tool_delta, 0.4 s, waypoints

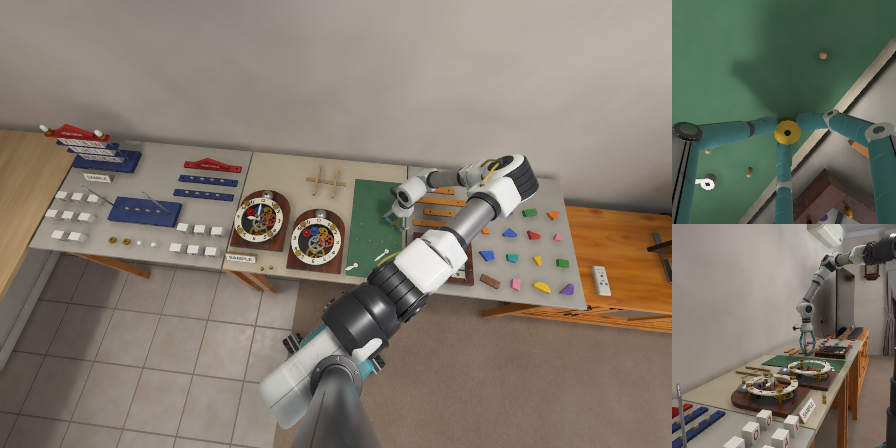R 258 1180 495, 0 100 0, 100 0 -1, 19, tips 0 -13 199, 16 10 200, -13 8 199. Base. Head -39 67. Camera 1228, 0 92 39, 100 0 0

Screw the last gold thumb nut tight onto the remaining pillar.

R461424472500500417486t500510496i485491494m514492494 B500500500
